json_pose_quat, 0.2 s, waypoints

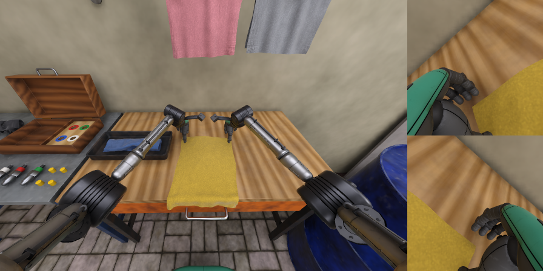R 676 -129 838, -1 0 -100, 100 1 -1, 58, tips 15 10 124, 21 83 125, 4 84 125, -12 84 121, -27 84 111. L 679 94 837, -2 0 -100, -100 0 2, 59, tips 15 -10 125, 21 -83 125, 4 -84 126, -13 -84 122, -27 -84 111. Base. Head 0 34. Camera 140 0 1311, 75 0 -66, 0 -100 0
{"right": {"position": [0.676, -0.129, 0.838], "rotation": [0.002, -0.705, -0.710, 0.004], "gripper": 0.058, "thumb": [0.015, 0.010, 0.124], "index": [0.021, 0.083, 0.125], "middle": [0.004, 0.084, 0.125], "ring": [-0.012, 0.084, 0.121], "little": [-0.027, 0.084, 0.111]}, "left": {"position": [0.679, 0.094, 0.837], "rotation": [0.008, 0.708, -0.706, -0.009], "gripper": 0.059, "thumb": [0.015, -0.010, 0.125], "index": [0.021, -0.083, 0.125], "middle": [0.004, -0.084, 0.126], "ring": [-0.013, -0.084, 0.122], "little": [-0.027, -0.084, 0.111]}, "base": [0.000, 0.000, 0.000], "head": [-0.001, 0.601]}

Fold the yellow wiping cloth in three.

{"right": {"position": [0.675, -0.128, 0.831], "gripper": 0.045, "thumb": [0.015, 0.022, 0.124], "index": [0.021, 0.077, 0.125], "middle": [0.004, 0.081, 0.125], "ring": [-0.012, 0.081, 0.121], "little": [-0.028, 0.083, 0.109]}, "left": {"position": [0.681, 0.095, 0.832], "gripper": 0.045, "thumb": [0.016, -0.023, 0.124], "index": [0.021, -0.076, 0.125], "middle": [0.004, -0.080, 0.125], "ring": [-0.013, -0.081, 0.122], "little": [-0.028, -0.083, 0.110]}}
